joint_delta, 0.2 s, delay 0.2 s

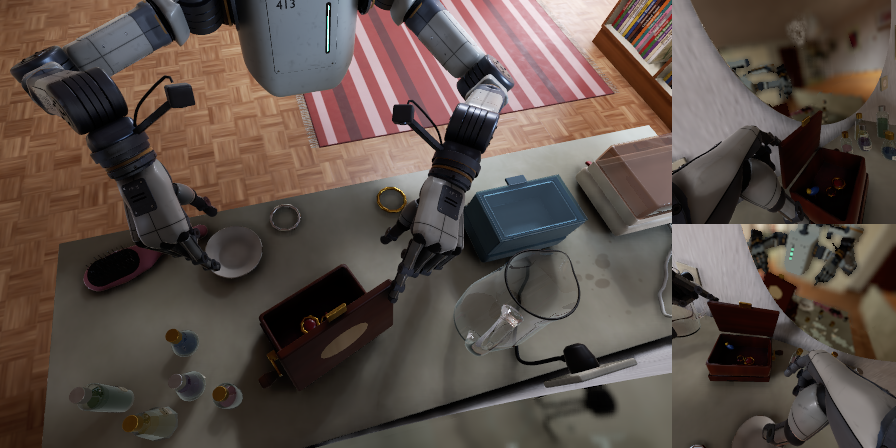R joints 74 65 -49 104 -99 77 -134, 488 -226 189, -1 37 -93, 100 -6 -3, 49, tips 15 3 124, 15 91 125, 6 43 74, -10 40 66, -22 39 60. L joints 65 32 -48 90 61 -50 32, 590 16 184, 22 -54 -81, -87 26 -41, 72, tips 15 12 123, 15 -106 123, 6 -43 74, -10 -40 66, -21 -39 60. Torso joints 434. Camera 762 -130 682, -45 15 -88, 26 97 4

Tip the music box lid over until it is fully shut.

R500500500500500500500499t501501500i501500500m500500500r500500500l500500500 L448526499626420479602499t500500501i500501501m500500500l500500500
